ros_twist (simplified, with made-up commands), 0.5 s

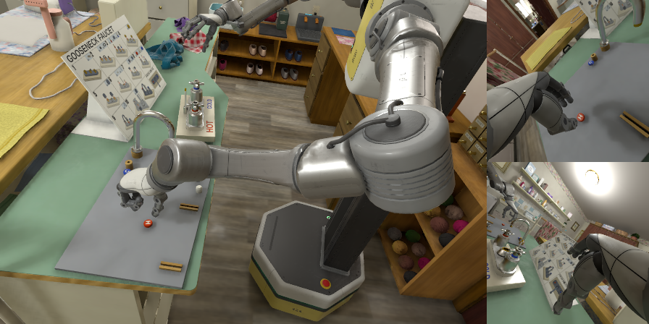R 698 -208 1031, 27 55 -79, 35 71 62, 104, tips 9 -10 133, 25 112 135, 6 113 135, -11 113 131. L 533 539 919, 0 1 -100, -99 12 0, 33, tips 15 -26 134, 25 -75 135, 7 -76 135, -11 -43 71. Base. Camera 266 935 1479, 11 -75 -66, -96 -25 12

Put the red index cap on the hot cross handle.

right_twist: {linear: {x: 0.000, y: 0.000, z: 0.000}, angular: {x: 0.00, y: 0.00, z: 0.00}}
right_gripper: {position: 0.104}
right_thumb: {thumb_x: 0.000, thumb_y: 0.000, thumb_z: 0.000}
right_index: {index_x: 0.000, index_y: 0.000, index_z: 0.000}
right_middle: {middle_x: 0.000, middle_y: 0.000, middle_z: 0.000}
right_ring: {ring_x: 0.000, ring_y: 0.000, ring_z: 0.000}
left_twist: {linear: {x: 0.000, y: 0.001, z: -0.074}, angular: {x: 0.00, y: 0.00, z: 0.00}}
left_gripper: {position: 0.033}
left_thumb: {thumb_x: 0.000, thumb_y: 0.000, thumb_z: 0.000}
left_index: {index_x: 0.000, index_y: 0.000, index_z: 0.000}
left_middle: {middle_x: 0.000, middle_y: 0.000, middle_z: 0.000}
left_ring: {ring_x: 0.000, ring_y: 0.000, ring_z: 0.000}
cmd_vel: {linear: {x: 0.000, y: 0.000}, angular: {z: 0.000}}
